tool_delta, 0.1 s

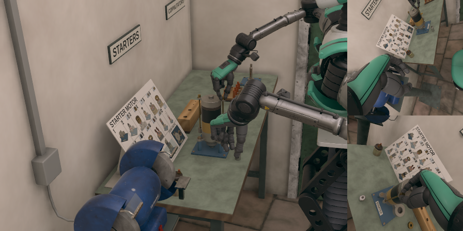R 152 715 1630, 0 100 -1, -94 0 -35, 0, tips 15 37 125, 17 56 126, 7 45 63, -10 43 57, -22 42 51. L 123 613 1045, 0 100 1, 38 1 -92, 24, tips 15 -27 124, 23 -67 125, 6 -66 125, -10 -41 66, -21 -39 60. Base. Camera 956, -2 44 90, 100 5 0

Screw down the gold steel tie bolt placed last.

R500500500500500520500t505529487i504474487m500500500r500500499l501499499 L500500500500500500501t500500500i500500500m500500500l500500500 B500500500
